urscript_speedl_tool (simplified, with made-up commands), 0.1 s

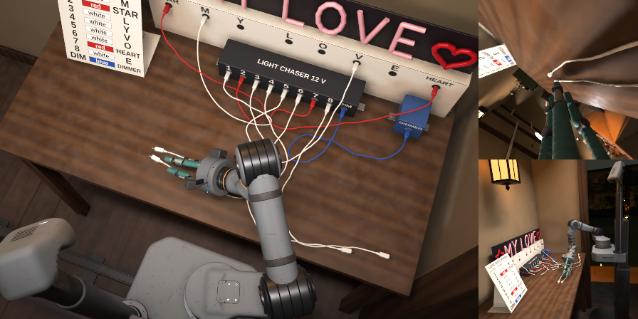R -205 1474 563, -77 50 40, 45 87 -23, 26. Base. Camera 1522, -1 93 36, 100 1 0

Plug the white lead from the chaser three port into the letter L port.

speedl(in_tool([-0.002, -0.028, 0.089, 0.00, 0.07, 0.04]), a=5)
rq_move(204)
set_base([0.000, 0.000, 0.00])
